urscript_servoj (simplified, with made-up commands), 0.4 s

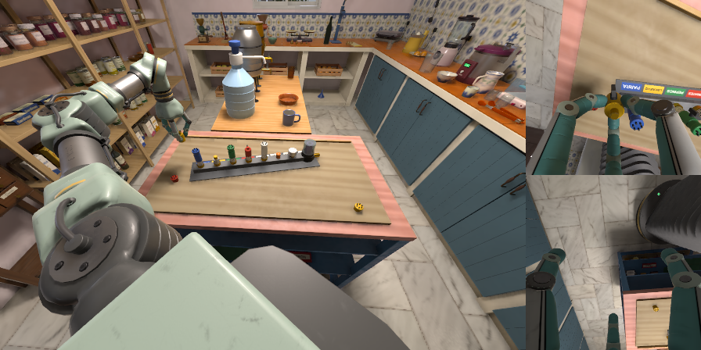R joints 109 69 -86 112 -127 137 83, 396 -380 268, 0 0 -100, 0 100 0, 142, tips 0 -82 147, 71 41 147, -71 41 147. L joints 100 86 -92 69 -133 120 -64, 351 694 166, 0 1 -100, 100 -9 0, 22, tips 0 20 146, 16 -9 146, -16 -9 146. Torso joints 358. Base. Head 39 46. Camera 87 51 573, 54 43 -73, 62 -78 0
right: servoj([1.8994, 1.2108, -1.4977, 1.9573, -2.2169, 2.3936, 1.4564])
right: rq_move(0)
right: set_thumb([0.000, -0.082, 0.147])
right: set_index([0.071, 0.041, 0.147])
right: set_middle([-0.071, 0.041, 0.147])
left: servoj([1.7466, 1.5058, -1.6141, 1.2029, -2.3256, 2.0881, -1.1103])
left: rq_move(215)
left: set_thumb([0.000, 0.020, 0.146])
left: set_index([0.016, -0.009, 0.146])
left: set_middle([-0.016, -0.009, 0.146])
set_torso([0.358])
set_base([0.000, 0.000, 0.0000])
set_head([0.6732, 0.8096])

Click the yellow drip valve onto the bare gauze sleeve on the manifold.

right: servoj([1.8843, 1.2117, -1.4807, 1.9594, -2.2255, 2.4009, 1.4531])
left: servoj([1.8511, 1.4329, -1.7170, 1.4834, -2.2706, 2.1042, -0.8713])
left: rq_move(241)
left: set_thumb([0.000, 0.010, 0.142])
left: set_index([0.003, -0.002, 0.139])
left: set_middle([-0.004, -0.002, 0.139])
set_torso([0.359])
set_base([0.000, 0.000, 0.0002])
